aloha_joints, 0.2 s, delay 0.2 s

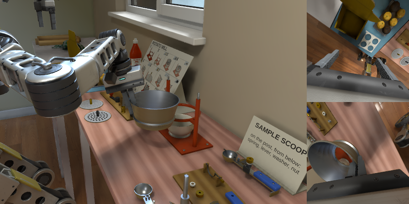R joints 117 91 -108 132 -99 94 -13, 336 -380 148, 20 -16 -97, -77 58 -26, 3. L joints -13 119 26 93 119 -99 25, 380 419 300, 0 0 -100, 16 -99 0, 110. Torso joints 296. Base. Camera -92 -1003 494, 58 71 -39, 78 -63 1
[-0.233, 2.077, 0.462, 1.622, 2.081, -1.720, 0.428, 1.00, 2.034, 1.586, -1.879, 2.299, -1.729, 1.637, -0.232, 0.03, 0.296, 0.000, 0.000, 0.000]

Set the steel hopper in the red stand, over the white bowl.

[-0.232, 2.078, 0.464, 1.618, 2.083, -1.724, 0.426, 1.00, 2.076, 1.252, -1.874, 1.964, -1.623, 1.616, -0.247, 0.00, 0.295, 0.000, 0.000, 0.000]
